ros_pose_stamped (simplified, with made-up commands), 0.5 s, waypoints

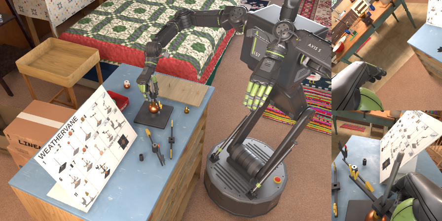R 511 -283 131, -3 42 -91, 98 21 7, 29, tips 15 16 125, 15 78 126, 6 44 74, -10 40 66, -22 39 59. L 383 179 390, 0 0 -100, -95 -31 0, 96, tips 15 12 123, 21 -106 124, 4 -106 125, -13 -107 122, -28 -104 102. Base. Camera 1077 639 1059, -42 -59 -69, -81 58 -1
right_pose: {position: {x: 0.5109, y: -0.2830, z: 0.1307}, orientation: {x: -0.610, y: -0.763, z: -0.158, w: 0.143}}
right_gripper: {position: 0.0294}
right_thumb: {thumb_x: 0.0147, thumb_y: 0.0164, thumb_z: 0.1245}
right_index: {index_x: 0.0147, index_y: 0.0779, index_z: 0.1259}
right_middle: {middle_x: 0.0064, middle_y: 0.0437, middle_z: 0.0739}
right_ring: {ring_x: -0.0100, ring_y: 0.0401, ring_z: 0.0657}
right_little: {little_x: -0.0216, little_y: 0.0394, little_z: 0.0592}
left_pose: {position: {x: 0.3829, y: 0.1786, z: 0.3896}, orientation: {x: 0.810, y: -0.586, z: 0.000, w: 0.000}}
left_gripper: {position: 0.0960}
left_thumb: {thumb_x: 0.0150, thumb_y: 0.0120, thumb_z: 0.1231}
left_index: {index_x: 0.0211, index_y: -0.1056, index_z: 0.1242}
left_middle: {middle_x: 0.0040, middle_y: -0.1062, middle_z: 0.1253}
left_ring: {ring_x: -0.0126, ring_y: -0.1069, ring_z: 0.1215}
left_little: {little_x: -0.0281, little_y: -0.1044, little_z: 0.1022}
base: {forward: 0.0000, left: 0.0000, turn_left: 0.000}

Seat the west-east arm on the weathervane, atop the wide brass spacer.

right_pose: {position: {x: 0.5098, y: -0.2795, z: 0.1387}, orientation: {x: -0.738, y: -0.638, z: -0.169, w: 0.140}}
right_gripper: {position: 0.0288}
right_thumb: {thumb_x: 0.0145, thumb_y: 0.0165, thumb_z: 0.1244}
right_index: {index_x: 0.0148, index_y: 0.0774, index_z: 0.1258}
right_middle: {middle_x: 0.0064, middle_y: 0.0438, middle_z: 0.0738}
right_ring: {ring_x: -0.0100, ring_y: 0.0401, ring_z: 0.0659}
right_little: {little_x: -0.0214, little_y: 0.0394, little_z: 0.0595}
left_pose: {position: {x: 0.3830, y: 0.1785, z: 0.3895}, orientation: {x: 0.810, y: -0.586, z: 0.000, w: 0.001}}
base: {forward: 0.0001, left: 0.0001, turn_left: 0.000}
